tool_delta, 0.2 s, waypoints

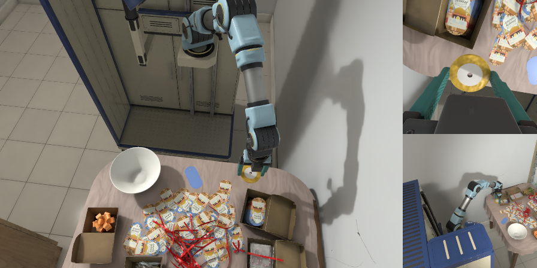R 175 876 387, 1 100 1, -100 1 3, 70. Camera 1003, 0 85 53, 100 0 0

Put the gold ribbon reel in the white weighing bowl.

R499555499500500498490
